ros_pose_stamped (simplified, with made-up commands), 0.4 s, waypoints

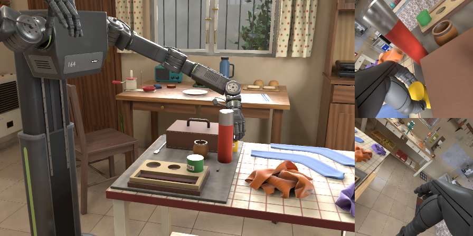R 398 -350 1284, 0 0 -100, 100 0 0, 81, tips 13 -10 103, 18 89 104, 3 90 105, -11 90 102, -24 88 86. L 575 357 848, 1 1 -100, -50 87 0, 36, tips 13 -15 104, 18 -63 105, 3 -64 105, -11 -57 102, -23 -59 92. Base. Camera 1036 -952 1305, -47 84 -26, 88 48 0
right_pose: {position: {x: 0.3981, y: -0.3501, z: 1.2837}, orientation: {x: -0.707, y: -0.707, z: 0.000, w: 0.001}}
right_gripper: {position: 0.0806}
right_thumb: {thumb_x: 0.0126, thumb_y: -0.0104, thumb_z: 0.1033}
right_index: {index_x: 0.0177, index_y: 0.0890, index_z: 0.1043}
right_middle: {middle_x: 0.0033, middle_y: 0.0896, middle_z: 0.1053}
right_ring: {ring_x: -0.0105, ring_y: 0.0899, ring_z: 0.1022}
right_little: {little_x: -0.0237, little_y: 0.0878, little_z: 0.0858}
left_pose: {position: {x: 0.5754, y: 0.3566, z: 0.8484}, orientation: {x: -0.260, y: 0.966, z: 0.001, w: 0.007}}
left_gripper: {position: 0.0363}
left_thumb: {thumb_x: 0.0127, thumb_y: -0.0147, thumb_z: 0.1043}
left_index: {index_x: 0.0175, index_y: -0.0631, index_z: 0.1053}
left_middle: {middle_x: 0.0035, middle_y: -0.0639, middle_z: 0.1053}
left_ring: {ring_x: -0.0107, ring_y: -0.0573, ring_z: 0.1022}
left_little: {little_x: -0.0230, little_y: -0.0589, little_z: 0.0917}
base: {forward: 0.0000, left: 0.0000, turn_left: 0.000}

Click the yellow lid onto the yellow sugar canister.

right_pose: {position: {x: 0.3979, y: -0.3500, z: 1.2838}, orientation: {x: -0.707, y: -0.707, z: 0.000, w: 0.001}}
left_pose: {position: {x: 0.5752, y: 0.3568, z: 0.8404}, orientation: {x: -0.260, y: 0.966, z: 0.001, w: 0.007}}
left_gripper: {position: 0.0204}
left_thumb: {thumb_x: 0.0147, thumb_y: -0.0450, thumb_z: 0.0951}
left_index: {index_x: 0.0175, index_y: -0.0459, index_z: 0.1011}
left_middle: {middle_x: 0.0033, middle_y: -0.0529, middle_z: 0.1023}
left_ring: {ring_x: -0.0107, ring_y: -0.0572, ring_z: 0.1022}
left_little: {little_x: -0.0230, little_y: -0.0587, little_z: 0.0917}
